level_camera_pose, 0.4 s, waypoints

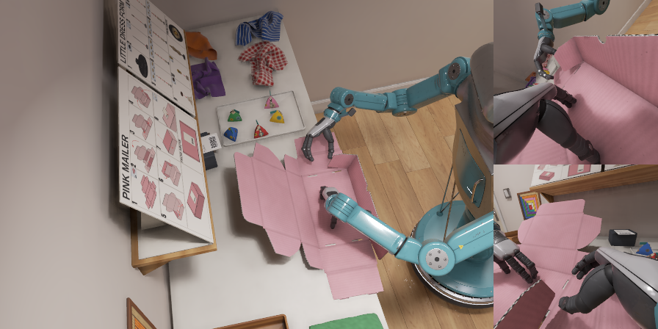R 91 1380 1016, 3 69 -73, -98 -12 -16, 50, tips 16 14 124, 21 79 125, 4 79 126. L 102 1418 820, -14 99 0, 13 2 -99, 96, tips 14 11 123, 21 -102 125, 4 -100 125. Base. Camera 2213, -10 80 59, 99 12 0
R523845504503569427402488484050t500500500i500500500m500500500 L526855455486599500513502401096t500500500i500500500m500500500 B500500500

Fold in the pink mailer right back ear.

R508841519520569430402511483051 L526859455488599498513500401094t501496501i501500500m500499501
